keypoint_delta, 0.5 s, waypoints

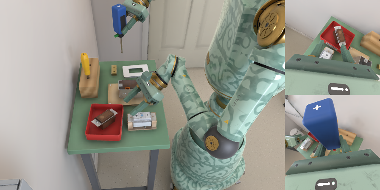R -79 525 842, -60 51 -62, -71 3 71, 42. L -29 654 543, -70 65 -29, -39 -1 92, 56. Base. Camera 769, 2 74 67, 100 -2 0

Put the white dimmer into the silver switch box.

R500499501492499507507499492 L562495478520512557481514546 B500500500
